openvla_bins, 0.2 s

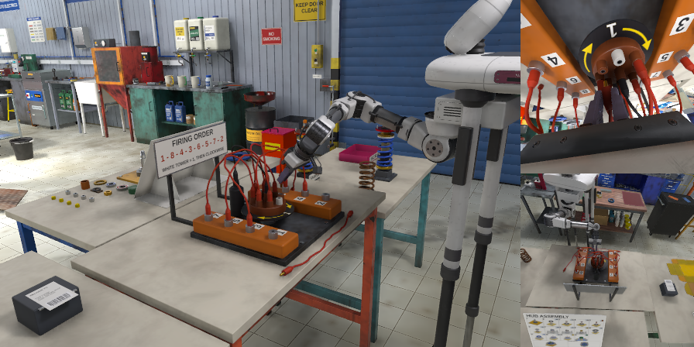R 79 17 1486, -48 67 57, -57 25 -78, 16. Base. Camera 662, -4 -95 -31

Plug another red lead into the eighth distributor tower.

127 128 129 128 128 129 0 128 128 128
